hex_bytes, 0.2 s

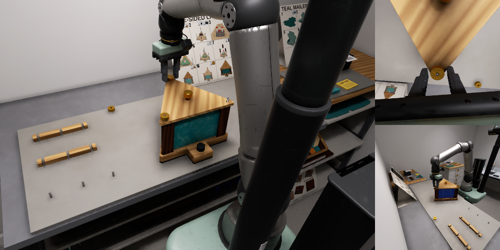R -30 471 834, 0 100 0, -78 0 -63, 35. Base. Camera 660, 4 63 77, 100 -6 0

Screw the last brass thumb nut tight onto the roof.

7DD829732800800712AF0800800800
